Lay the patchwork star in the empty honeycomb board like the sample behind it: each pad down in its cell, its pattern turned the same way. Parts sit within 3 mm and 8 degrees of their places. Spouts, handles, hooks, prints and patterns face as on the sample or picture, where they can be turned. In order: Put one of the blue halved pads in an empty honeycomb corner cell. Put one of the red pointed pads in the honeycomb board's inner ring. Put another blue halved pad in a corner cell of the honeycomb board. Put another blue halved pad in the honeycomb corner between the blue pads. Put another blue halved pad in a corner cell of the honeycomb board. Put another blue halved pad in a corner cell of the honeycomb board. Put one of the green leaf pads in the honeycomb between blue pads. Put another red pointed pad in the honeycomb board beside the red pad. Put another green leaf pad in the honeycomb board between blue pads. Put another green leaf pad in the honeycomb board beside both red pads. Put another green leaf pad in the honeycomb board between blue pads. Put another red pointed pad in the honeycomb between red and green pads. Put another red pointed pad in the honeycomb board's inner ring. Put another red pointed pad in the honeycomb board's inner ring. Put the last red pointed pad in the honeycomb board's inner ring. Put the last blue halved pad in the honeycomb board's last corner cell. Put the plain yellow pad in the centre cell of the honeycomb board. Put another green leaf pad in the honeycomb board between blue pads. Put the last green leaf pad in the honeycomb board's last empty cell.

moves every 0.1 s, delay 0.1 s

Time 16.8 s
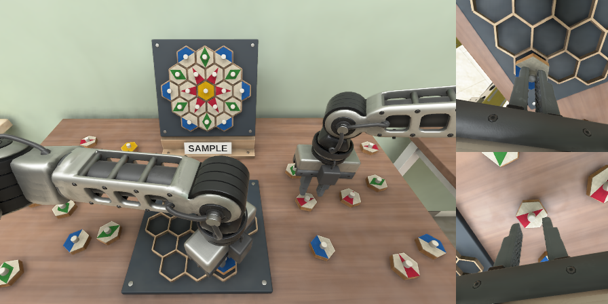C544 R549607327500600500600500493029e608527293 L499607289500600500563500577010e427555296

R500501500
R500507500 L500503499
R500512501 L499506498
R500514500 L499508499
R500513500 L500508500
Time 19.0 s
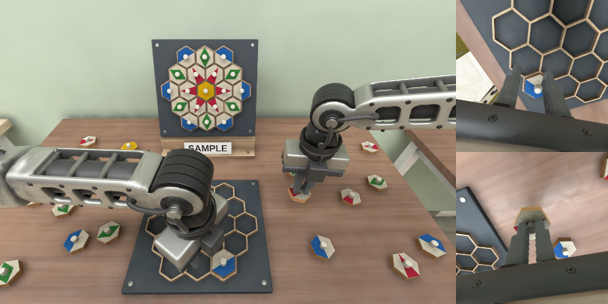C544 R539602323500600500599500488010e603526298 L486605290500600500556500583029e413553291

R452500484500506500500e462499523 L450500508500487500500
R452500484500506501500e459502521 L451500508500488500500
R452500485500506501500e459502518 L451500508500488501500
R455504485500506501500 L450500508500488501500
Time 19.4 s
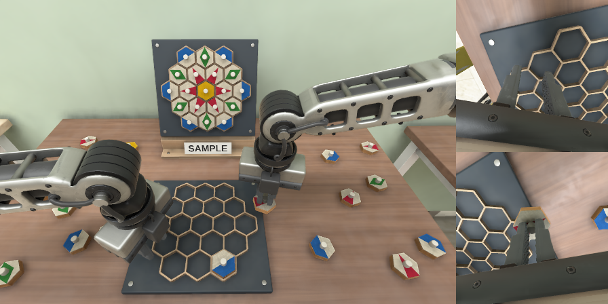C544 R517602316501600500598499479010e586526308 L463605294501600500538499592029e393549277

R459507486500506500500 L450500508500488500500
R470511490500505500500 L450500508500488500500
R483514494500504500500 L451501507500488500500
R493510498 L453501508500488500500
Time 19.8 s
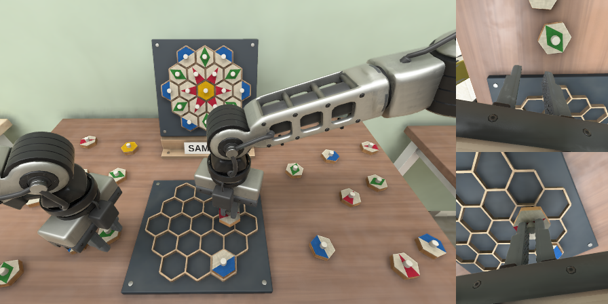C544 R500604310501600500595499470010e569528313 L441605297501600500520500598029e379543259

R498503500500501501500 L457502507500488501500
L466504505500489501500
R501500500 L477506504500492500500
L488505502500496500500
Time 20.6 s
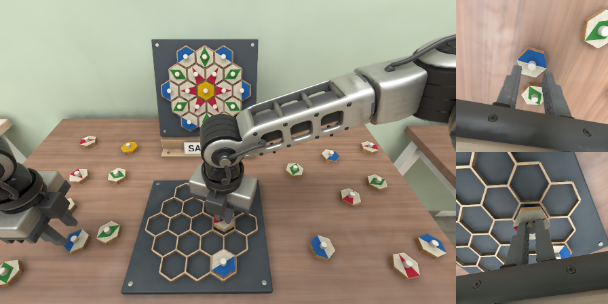C544 R498607309500600500595500468010e567530313 L419607300500600500499500600029e374540245

R499510500 L500520501
R500512500 L500520500
R500510500 L500514500
R500506500 L500507500
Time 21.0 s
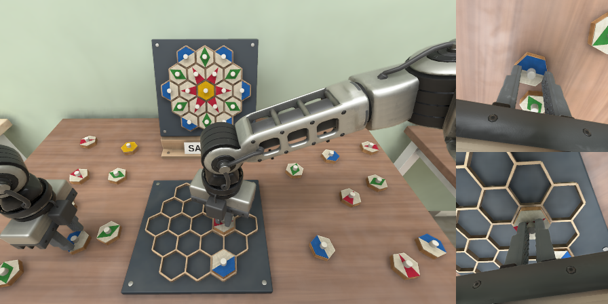C544 R498611309500600500595500468010e566532313 L419614300500600500499500600029e374542246

L500502500
hold
R500501501500499500519 L500500500500499500471
hold
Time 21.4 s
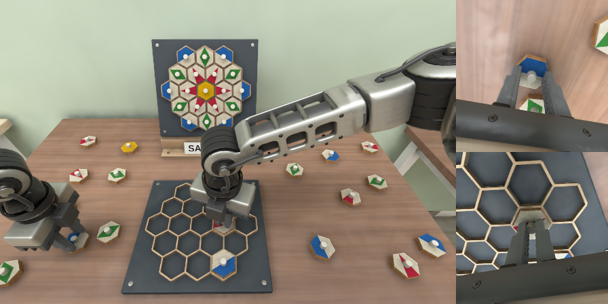C544 R498612309500600500595500468016e566533313 L419615300500600500499500600028e374542246

R500500500 L500500500500500500500
hold
R500499500 L500498500
R500492500 L500487500
R503484499 L502475501
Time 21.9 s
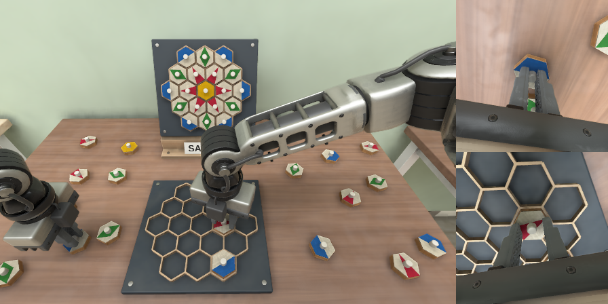C544 R498612310500600500595500469029e566533313 L419615300500600500498500600010e374542246

R516483496500501500500 L513470502
R531488493500502500500 L526472505500499500500e505496519
R541494492500502500500 L539482508499498500500e511500533
R545498491500502500500 L548492509499498500500
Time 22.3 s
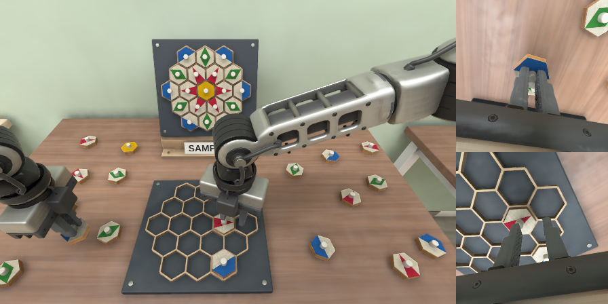C544 R505605308500600500595500467029e574528312 L425603302500600501498499600010e375540250

R546499490500502500500 L551498510500498500500
R546500489500503499500e543495478 L550500510501498500500
R546500490500503499500e541495474 L548503510500498500500
R545500490 L544507509500498499500
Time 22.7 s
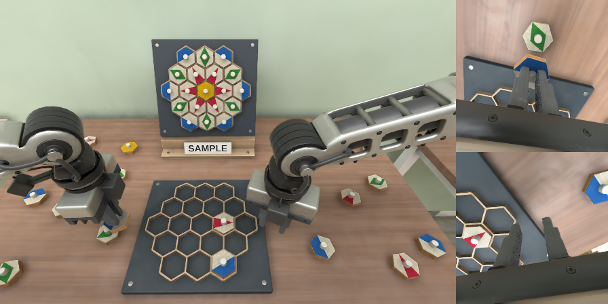C544 R525605304500600500593500464029e594526304 L447601306500600500495500600010e385544269

R543501491500502500500 L531512506
R540503491499503500500 L518515503501499500500
R531505493 L508510501
R521507495500501499500
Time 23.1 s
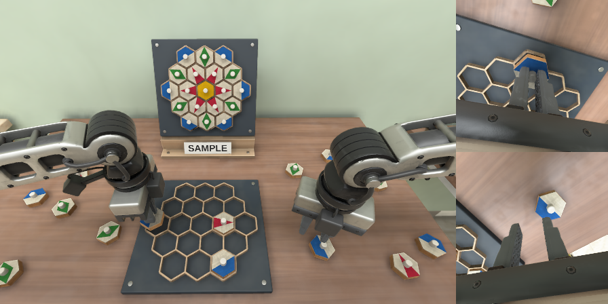C544 R545605300499600500592501460029e612527288 L461606309500600500492500600010e395549279

R511505497
hold
hold
hold
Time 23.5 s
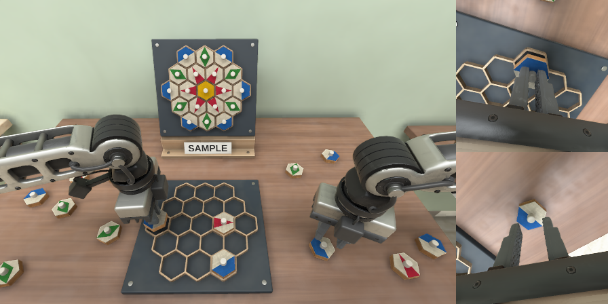C544 R551607298500600500592500460029e617528283 L462607309500600501492499600010e395549280

R500507500 L500503500
R500513500 L501506500
R500514500 L501508500
R500512500 L500508500
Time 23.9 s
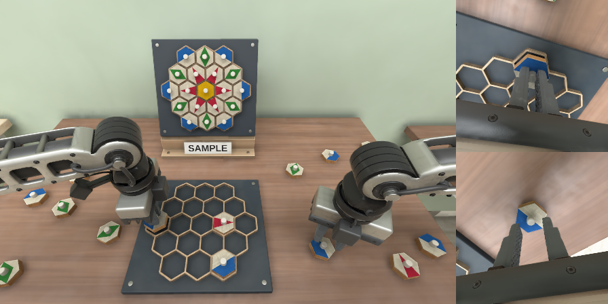C544 R551610298500600500592500460029e616529284 L462608309500600501492499600010e396550280

R500511499 L500508499
R500509500e497500504 L500508500500501500500
R500505501
L500501500
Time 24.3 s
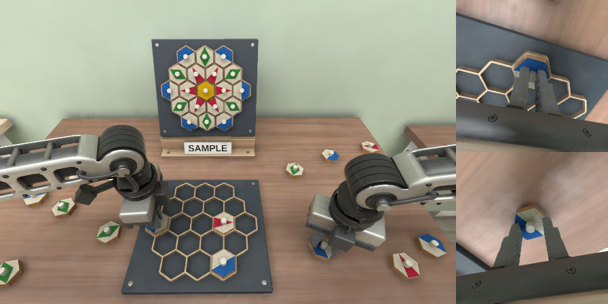C544 R550615298500600500592500460029e615531285 L462612309500600500493500600010e396551279

hold
R500500499500500500471 L500500500500500500519
hold
hold
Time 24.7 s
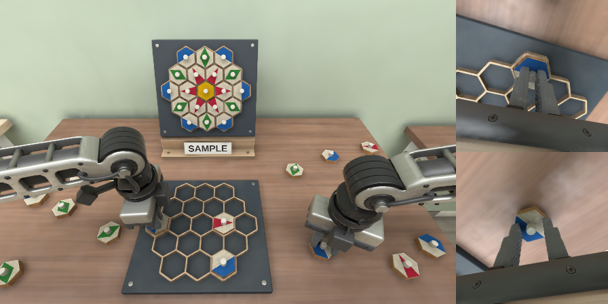C544 R551616298500600500591500460028e615531285 L462612309500600500493500600015e396551279

hold
R500498500 L500499500
R500487500 L500492500
R497475500 L497484500
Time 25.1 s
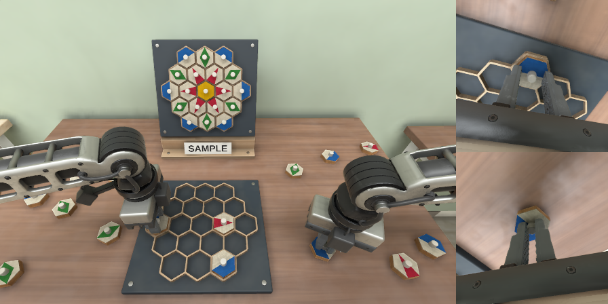C544 R551615298500600500591500460010e615531285 L462612309500600500493500600029e396551279

R487471499500496500500 L482483504
R474473497500491500500 L464487508
R461482495500487500500 L453493511499499500500
R453492494500485500500e455491542 L449498512
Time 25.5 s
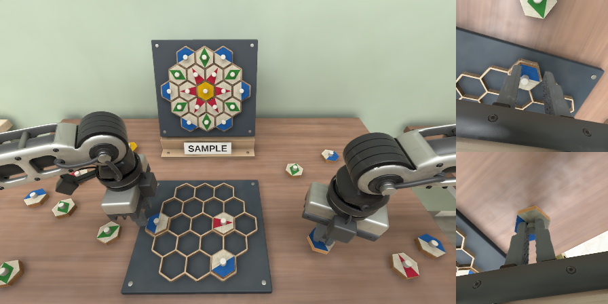C544 R545604298500600500594500466010e612526288 L454605311500600501493499600029e390547275

R450498494499484500500 L448500513
R449499494500484500500 L448500513
R449500494500485501500 L449500512500499500500
R449500493500485501500 L449500512
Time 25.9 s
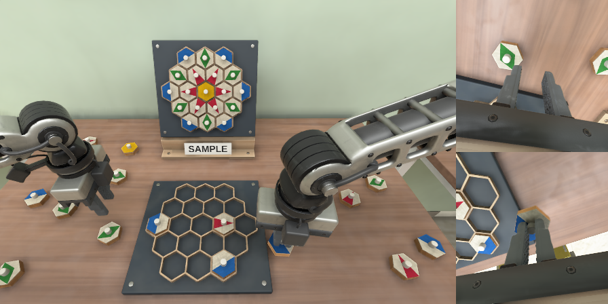C544 R523602295501600500599499489010e590525306 L431605316500600500492500600029e382543264

R449500493500484501500 L448500512
R449500493500484500500e444500512 L448500512
R449500494500485500500 L449500512
R450500494500485501500 L449500512501499500500
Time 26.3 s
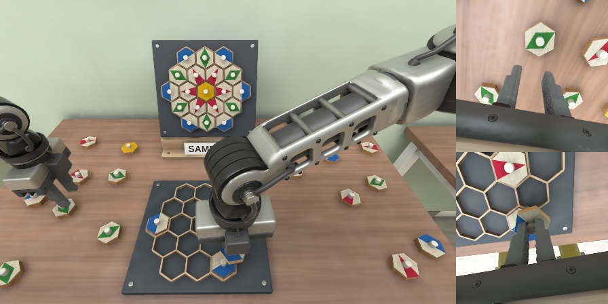C544 R500602291501600500599499513010e565525313 L408605321500600500491500600029e377541256

R452503494500484501500 L451500512
R457507495500485501500 L455502510
R469512496500487501500 L465505508500500501500
R482514498500490501500 L476507506
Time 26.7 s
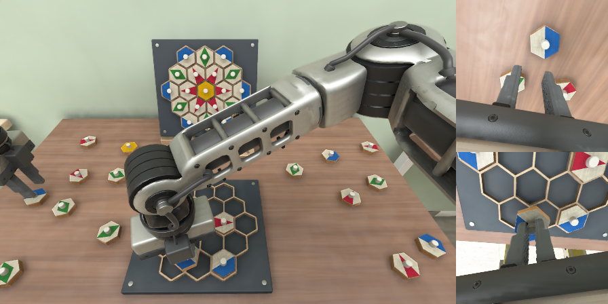C544 R479603289501600500593500536010e544528313 L386605326501600500490500600029e377540255

R492510499500494500500 L489505503
L497502501
hold
hold
